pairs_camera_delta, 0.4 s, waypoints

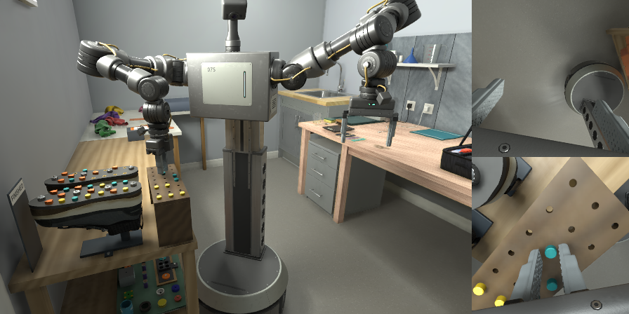R -264 44 1029, 1 94 34, 25 -33 91, 22. L 376 -50 825, 1 94 34, -95 -10 31, 110. Base. Camera 569, -1 -94 -34

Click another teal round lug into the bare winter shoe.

R: position x=+0 y=+7 z=+3 rotation rx=-0.2 ry=-0.5 rz=-0.3 grip=-22 | L: position x=+0 y=+1 z=+0 | base forward=+0 left=+0 turn_left=+0.0
